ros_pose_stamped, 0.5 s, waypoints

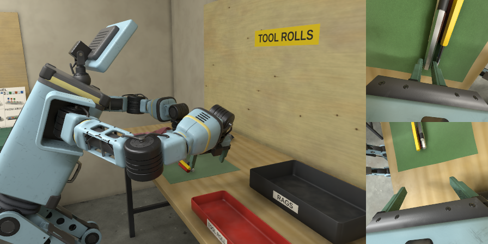R 516 -340 103, 1 47 -88, 100 -1 1, 110. L 530 -39 27, 0 0 -100, -100 3 0, 23. Base. Camera 50 -1236 501, 37 90 -24, 92 -39 -2
right_pose: {position: {x: 0.5161, y: -0.3400, z: 0.1030}, orientation: {x: -0.686, y: -0.685, z: -0.178, w: 0.167}}
right_gripper: {position: 0.1100}
left_pose: {position: {x: 0.5305, y: -0.0389, z: 0.0270}, orientation: {x: -0.698, y: 0.716, z: 0.000, w: 0.000}}
left_gripper: {position: 0.0226}
base: {forward: 0.0000, left: 0.0000, turn_left: 0.000}

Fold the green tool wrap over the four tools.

right_pose: {position: {x: 0.5078, y: -0.3267, z: 0.0999}, orientation: {x: -0.692, y: -0.690, z: -0.155, w: 0.146}}
right_gripper: {position: 0.0870}
left_pose: {position: {x: 0.5304, y: -0.0391, z: 0.0460}, orientation: {x: -0.698, y: 0.717, z: 0.000, w: 0.000}}
base: {forward: -0.0002, left: -0.0002, turn_left: 0.000}
